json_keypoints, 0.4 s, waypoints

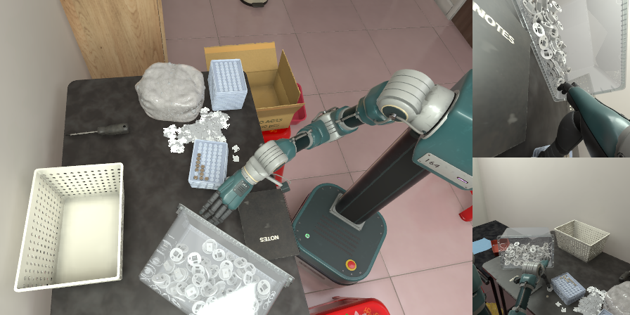R 411 -435 25, 19 -51 -84, 98 16 12, 96, tips 15 -36 106, 21 130 107, 4 131 108, -12 130 104, -30 124 85. Camera 731 -259 949, -45 -21 -87, -56 82 10
{"arm": {"points": [388.1, -374.2, 125.6, 354.3, -444.9, 17.7, 467.9, -425.9, 32.1], "thumb": [15.5, -36.5, 106.2], "index": [21.2, 129.6, 107.0], "middle": [3.5, 130.6, 107.9], "ring": [-12.4, 130.4, 104.5], "little": [-30.3, 123.8, 84.9]}}

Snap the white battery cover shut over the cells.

{"arm": {"points": [389.3, -376.7, 122.5, 355.6, -447.4, 14.6, 469.1, -428.4, 29.1], "thumb": [14.9, -35.8, 106.8], "index": [20.9, 129.4, 106.8], "middle": [3.6, 130.8, 107.9], "ring": [-12.4, 130.6, 104.4], "little": [-31.1, 124.6, 84.2]}}
